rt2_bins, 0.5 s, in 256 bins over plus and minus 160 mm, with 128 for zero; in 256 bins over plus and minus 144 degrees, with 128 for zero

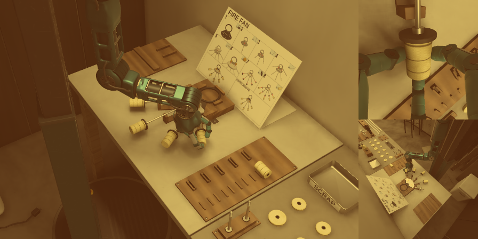R 352 -111 45, 42 -9 -90, 62 -70 36, 35, tips 0 -25 152, 22 13 152, -23 13 152. Base. Camera -49 -1200 1324, 20 67 -71, 96 -27 1

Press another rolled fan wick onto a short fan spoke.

0 127 123 129 128 128 128 222 128 125 130 131 130 130 123 130 131 128 128 128
